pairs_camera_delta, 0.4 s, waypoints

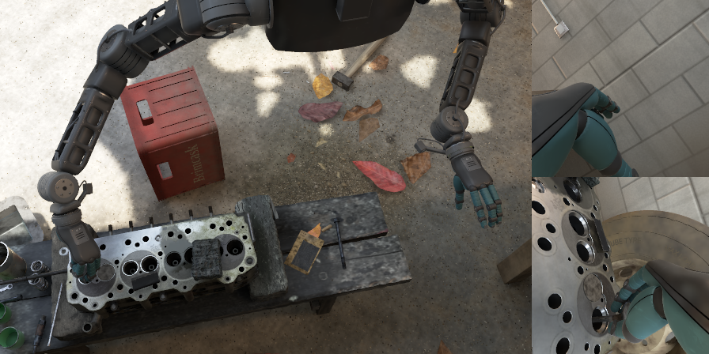R -443 226 1279, -30 75 58, 72 58 -38, 13, tips 15 32 125, 24 60 125, 7 61 125, -10 41 65. L 488 87 1253, 19 93 32, -19 -29 94, 96, tips 15 12 123, 21 -106 124, 4 -106 125, -13 -107 122. Base. Camera 1432, 0 -46 -89

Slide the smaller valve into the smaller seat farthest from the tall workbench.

R: position x=+0 y=+6 z=+12 grip=+8 thumb thumb_x=+0 thumb_y=-3 thumb_z=+0 index index_x=+0 index_y=+5 index_z=+0 middle middle_x=+0 middle_y=+5 middle_z=+0 ring ring_x=+0 ring_y=+0 ring_z=+0 | L: position x=+0 y=+0 z=-1 index index_x=+0 index_y=+0 index_z=+0 middle middle_x=+0 middle_y=+0 middle_z=+0 | base forward=+0 left=+0 turn_left=+0.0
